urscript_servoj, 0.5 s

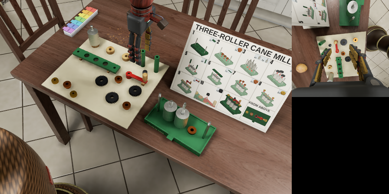R joints -20 28 23 79 0 50 -101, 643 226 233, 0 -1 -100, -85 -52 0, 66. Torso joints 258. Camera 356 -373 898, 26 51 -82, 90 -44 1
servoj([-0.3555, 0.4805, 0.4038, 1.3826, -0.0070, 0.8692, -1.7588])
rq_move(127)
set_torso([0.258])

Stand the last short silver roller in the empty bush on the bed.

servoj([-0.5500, 0.5564, 0.3861, 1.3034, -0.0004, 0.8874, -1.5933])
